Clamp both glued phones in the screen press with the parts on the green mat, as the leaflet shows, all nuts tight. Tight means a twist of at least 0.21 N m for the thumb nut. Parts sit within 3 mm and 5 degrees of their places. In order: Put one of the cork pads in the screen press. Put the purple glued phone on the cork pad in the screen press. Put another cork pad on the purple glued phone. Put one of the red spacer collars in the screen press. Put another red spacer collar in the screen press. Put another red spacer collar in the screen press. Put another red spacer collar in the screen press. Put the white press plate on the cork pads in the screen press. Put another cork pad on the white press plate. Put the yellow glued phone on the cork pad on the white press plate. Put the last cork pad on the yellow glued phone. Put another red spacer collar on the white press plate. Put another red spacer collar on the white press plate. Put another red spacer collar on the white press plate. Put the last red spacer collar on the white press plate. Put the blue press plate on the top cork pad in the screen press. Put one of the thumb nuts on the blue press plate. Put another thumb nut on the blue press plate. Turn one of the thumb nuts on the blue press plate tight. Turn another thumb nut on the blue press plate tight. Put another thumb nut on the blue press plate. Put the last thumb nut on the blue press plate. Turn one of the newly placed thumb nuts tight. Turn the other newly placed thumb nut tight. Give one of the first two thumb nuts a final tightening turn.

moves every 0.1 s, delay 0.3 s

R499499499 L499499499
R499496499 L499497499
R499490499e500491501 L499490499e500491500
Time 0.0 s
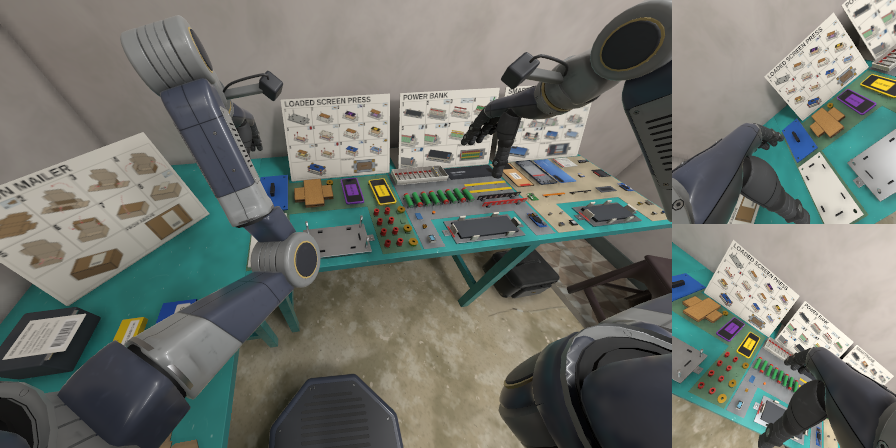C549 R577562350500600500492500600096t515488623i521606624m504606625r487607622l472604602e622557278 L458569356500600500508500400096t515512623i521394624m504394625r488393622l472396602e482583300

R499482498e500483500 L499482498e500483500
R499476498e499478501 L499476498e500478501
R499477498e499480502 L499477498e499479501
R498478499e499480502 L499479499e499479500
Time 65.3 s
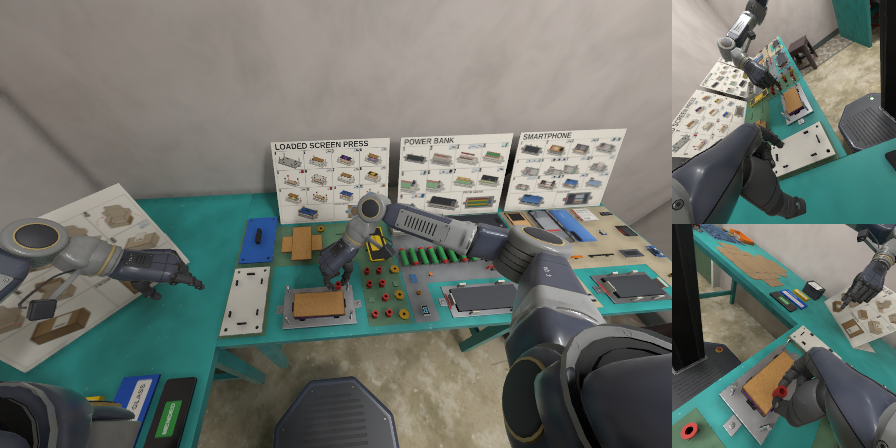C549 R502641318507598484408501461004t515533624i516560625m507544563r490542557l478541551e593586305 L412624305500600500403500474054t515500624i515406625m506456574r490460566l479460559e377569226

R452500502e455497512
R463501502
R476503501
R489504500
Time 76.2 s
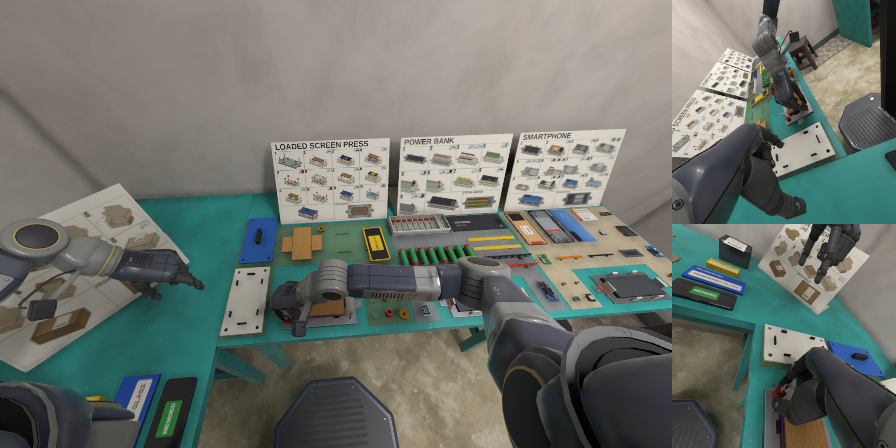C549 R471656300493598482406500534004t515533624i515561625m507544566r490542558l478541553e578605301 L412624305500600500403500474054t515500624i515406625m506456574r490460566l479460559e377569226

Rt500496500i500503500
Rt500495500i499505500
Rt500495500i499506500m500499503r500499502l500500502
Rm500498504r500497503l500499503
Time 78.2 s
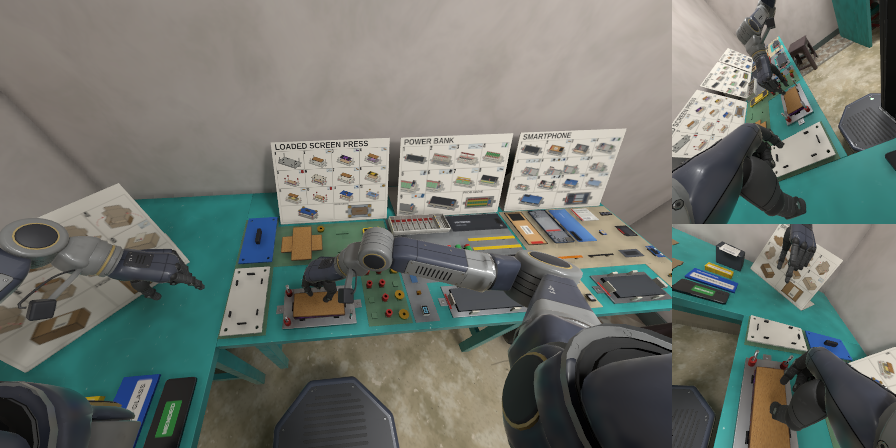C549 R495642312493598483406499535016t515525625i515569626m506543574r490540566l478539559e599594295 L412624305500600500403500474054t515500624i515406625m506456574r490460566l479460559e377569226

R545503520
R540510518e511499483
R530515514e507501488
R518517508
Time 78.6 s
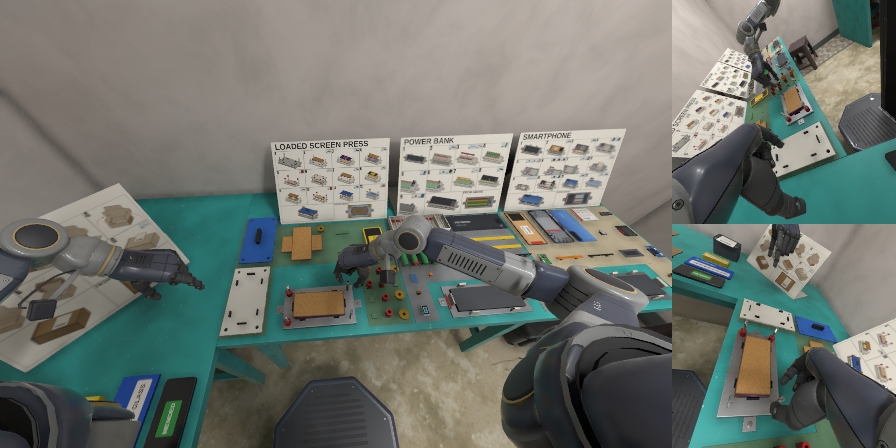C549 R515642321493598483406500535016t515525625i515569626m506543574r490540566l478539559e611591284 L412624305501600500403501474054t515500624i515406625m506456574r490460566l479460559e377569226

R508514503
R504509501
R502505500
hold
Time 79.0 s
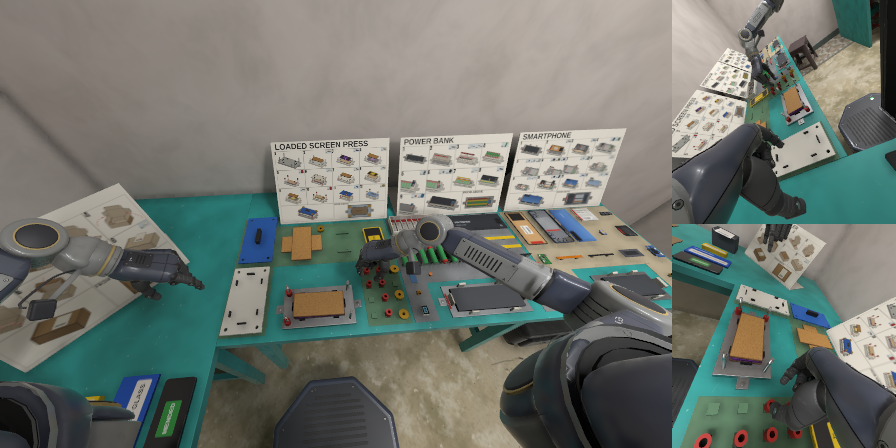C549 R528648328493598483406500535016t515525625i515569626m506543574r490540566l478539559e614592278 L412624305500600500403500474054t515500624i515406625m506456574r490460566l479460559e377569226

hold
hold
hold
hold
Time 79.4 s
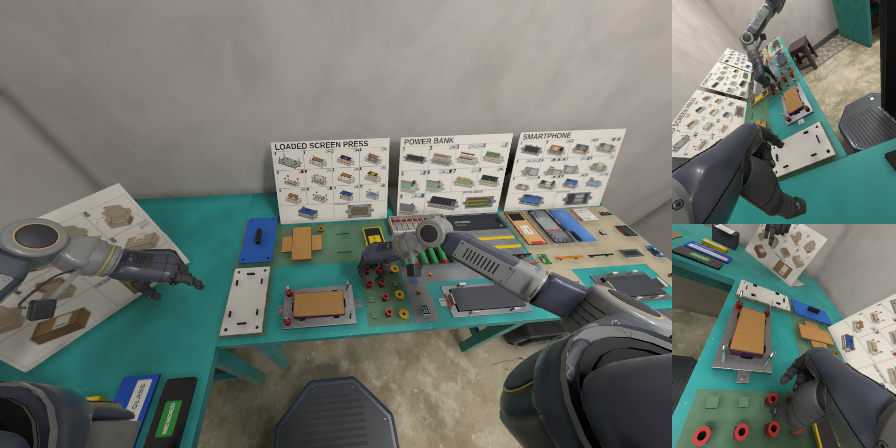C549 R530651328494598483406500535016t515525625i515569626m506543574r490540566l478539559e614593278 L412624305500600500403500474054t515500624i515406625m506456574r490460566l479460559e377569226

R500507499501500500500
R501515498
R501517498
R500515499t500505500i500494500
R500511499t500506500i500493500
R500507499i501493500
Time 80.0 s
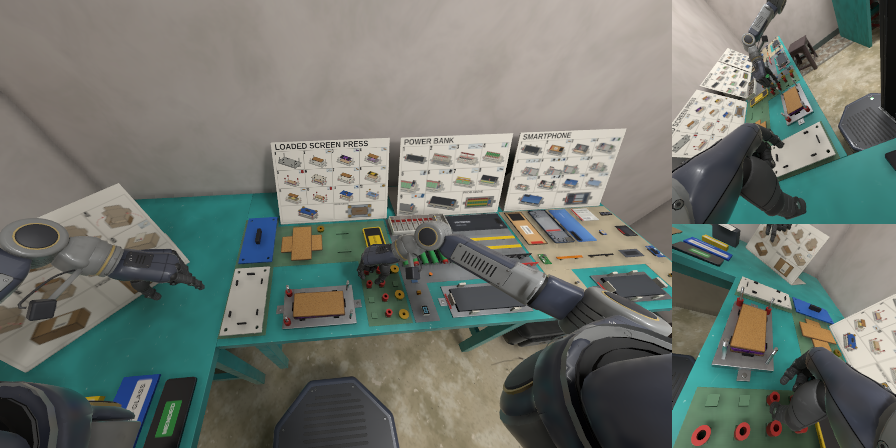C549 R530654328494599484406500534016t515525625i515569626m506543574r490540566l478539559e613595277 L412624305500600500403500474054t515500624i515406625m506456574r490460566l479460559e377569226

Rt500501499i500497499
Rt500505499i501493498m500500499r500500499
Rt500510498i501489497m500500497r500500497l501501498
Rt501512497i502488497
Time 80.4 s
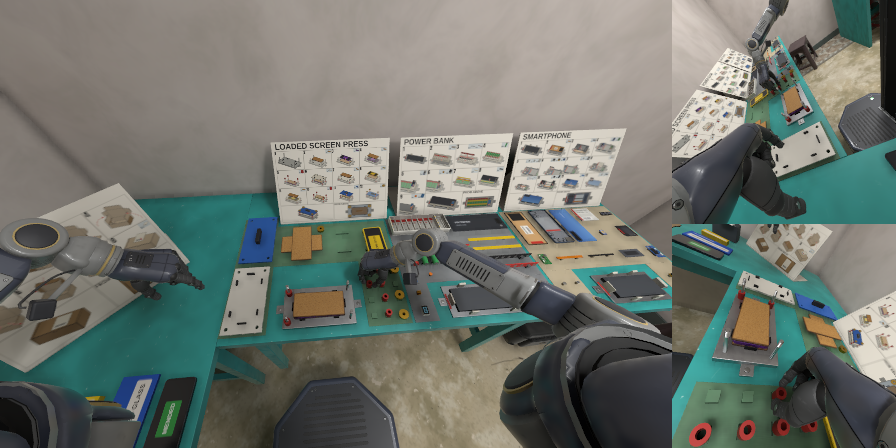C549 R530660328494598484406500534008t515530625i515563626m506543574r490540566l478539559e612598276 L412624305500600500403500474054t515500624i515406625m506456574r490460566l479460559e377569226

Rm500500497r500500497l501501497
Rt501510497m500500497r500500497
R501498499t501506498i501493498m500500497l500500498
R501491499t500505499i500495498m500500497r500500497l500500498e503493503
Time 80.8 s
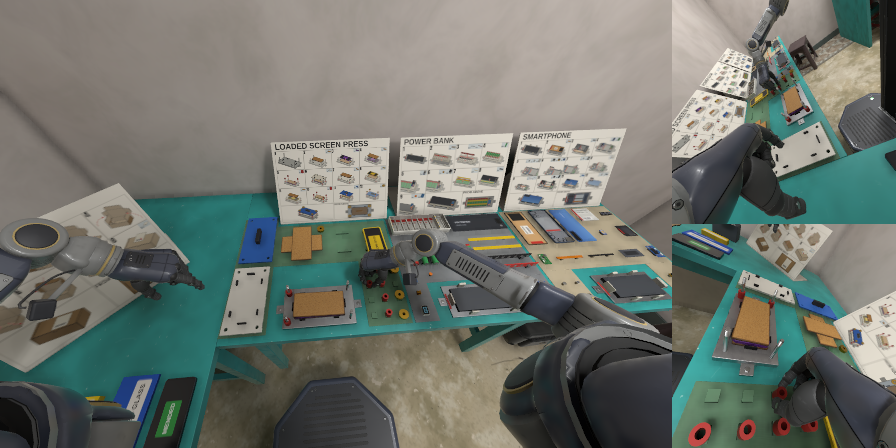C549 R530660328494599484406500534004t515532624i516559625m506543572r490541564l479540558e612598276 L412624305500600500403500474054t515500624i515406625m506456574r490460566l479460559e377569226

R500481499t501504499i500496499m500500497r500501498l500500498
R495469498t500504499m500500499
R490462497t501504499r500501500
R488468496i500496499m500500502r500500501l500500501
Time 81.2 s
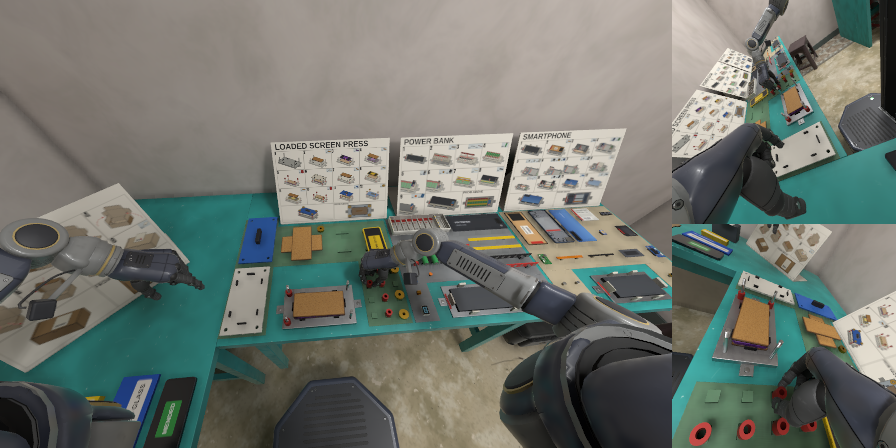C549 R530658328494599484406500535005t515532624i516559626m506544568r490540561l479540555e613596276 L412624305500600500403500474054t515500624i515406625m506456574r490460566l479460559e377569226

R487479495t500503499i500497499r500500502l500500502e499489512
R481489495t500502499i500498499m500500502e495493515
R474496494m500500502r500500502l501500502e490498517
R474501493t500504499i500496499m500500502
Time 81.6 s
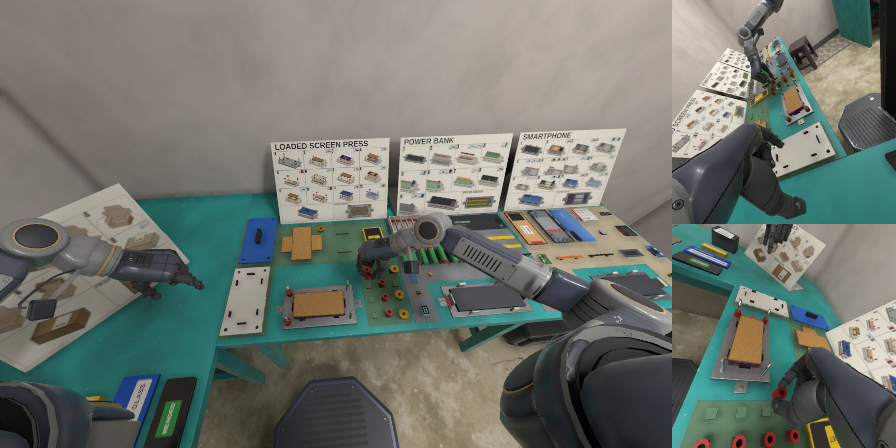C549 R526644327494599484406500535005t515532624i516560626m506544567r490541560l479540554e614591280 L412624305500600500403500474054t515500624i515406625m506456574r490460566l479460559e377569226

R478503493t500508499i501492498m500500501
R487504496t501511497i502489496m500500497r500500497l500500498
R496505498t501511497
Rt501509498i501491498m500500497
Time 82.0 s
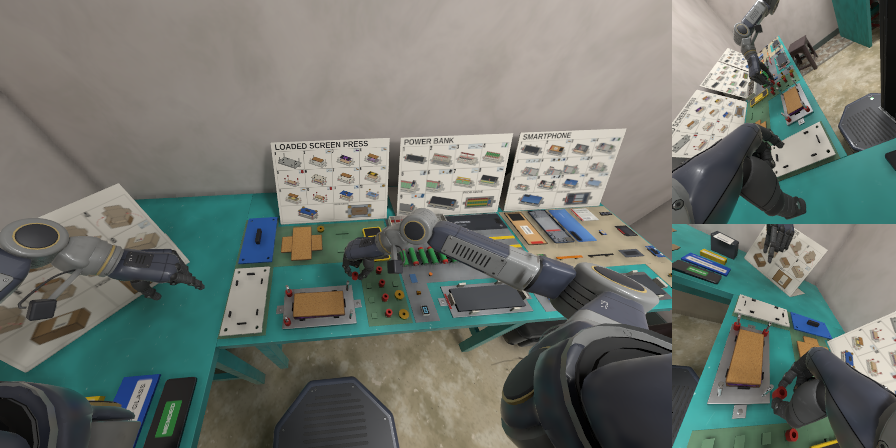C549 R516642325494599484406500534005t515531624i516560625m506544570r490541562l479540556e611589286 L412624305500600500403500474054t515500624i515406625m506456574r490460566l479460559e377569226

R501501499t501508498i501493498m500500497r500501497l500501498
Ri501492498l500501498
Rt501506499i501493498m500501498
Rt501505499i501495499m500501500
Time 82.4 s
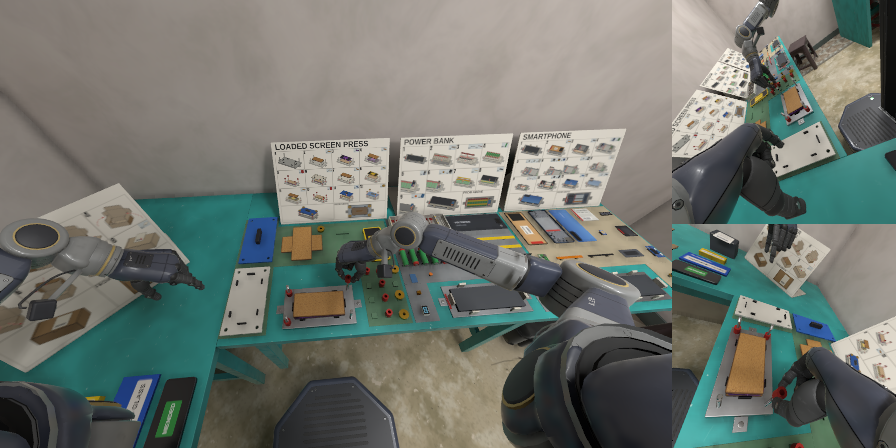C549 R512644324494599484406500535004t515532624i516559625m506544567r490541560l479540555e609591288 L412624305500600500403500474054t515500624i515406625m506456574r490460566l479460559e377569226

Rt501504499i501496499m500500502r500500502l501500501
Rt500503499i500497499m500499503r500499503l501499502
Rm500499504r500499503l500499503
Rt500502499i500497499r500499503
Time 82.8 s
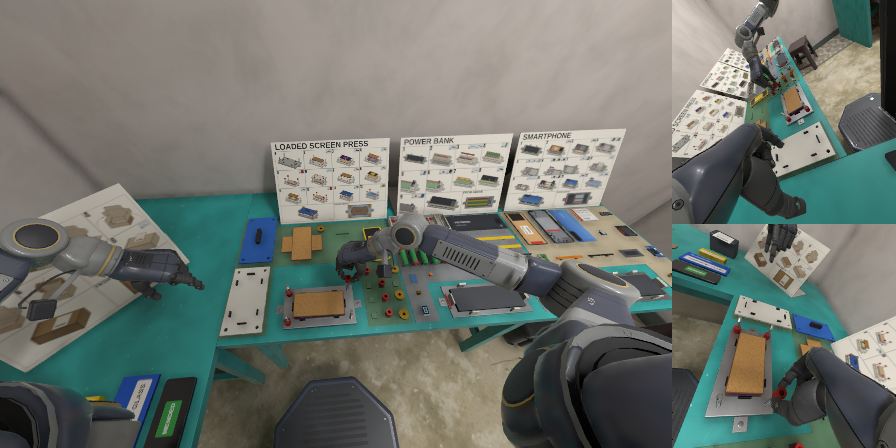C549 R512644324494599484406500535005t515532625i516559626m507544565r490542558l478541553e609591288 L412624305500600500403500474054t515500624i515406625m506456574r490460566l479460559e377569226

Ri500498499m500500503l500500502
Rt500502500
Rt500501500i500499500m500500499r500500499l501500500
Rt500499500i500501500l500500499
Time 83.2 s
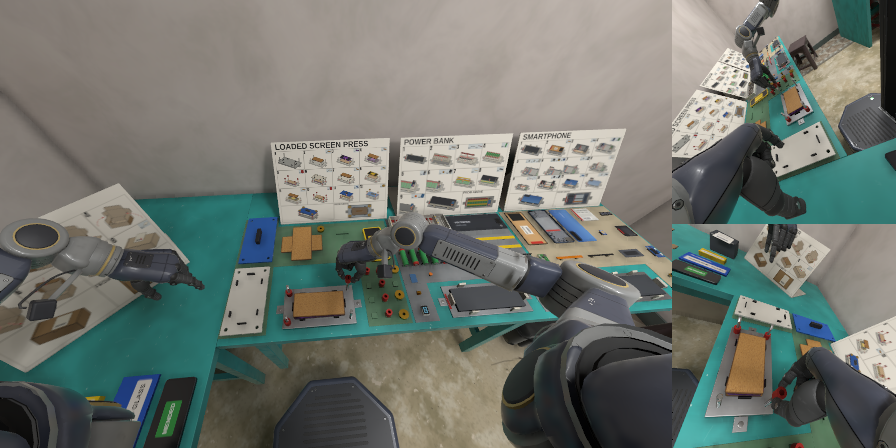C549 R512644324494599484406500535005t515531624i516560626m507543569r490541561l478540555e609591288 L412624305500600500403500474054t515500624i515406625m506456574r490460566l479460559e377569226

Rt500498500i500502500
Rt500497500i499503500
Rt500496500i499505500
Rt500495500i499507500m500500502r500500502l500500502
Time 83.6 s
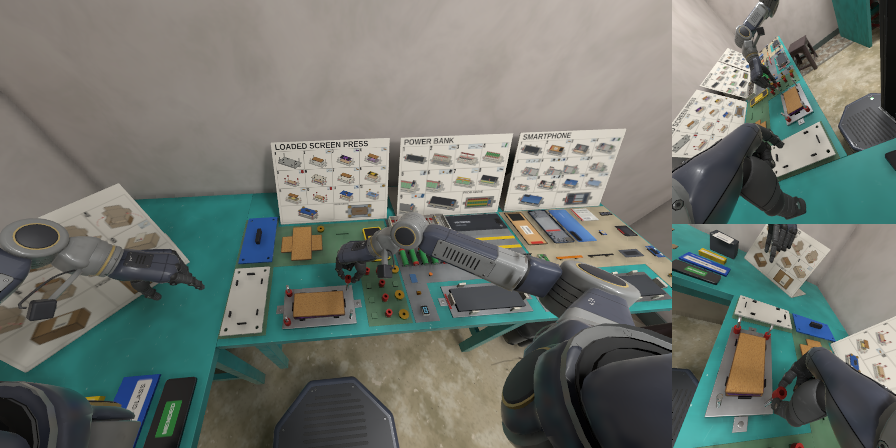C549 R512644324494599484406500535006t515531625i515561626m507543569r490541561l479540556e609591288 L412624305500600500403500474054t515500624i515406625m506456574r490460566l479460559e377569226

Rt500497500i500506500m500499503l501499502
Rm500499503r500500504l501499503
Ri500501500m499500502r500500502l500500502
Rm499500502r500500502l500500502
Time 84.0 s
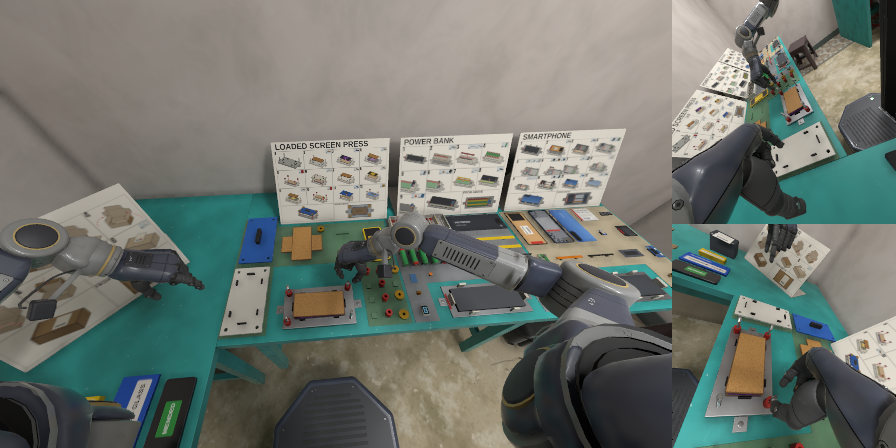C549 R512644324494599484406500535013t515526625i515565626m507543569r490541561l478540556e609591288 L412624305500600500403500474054t515500624i515406625m506456574r490460566l479460559e377569226

Rm500501502
hold
Rm500501501
hold
Rr500500501
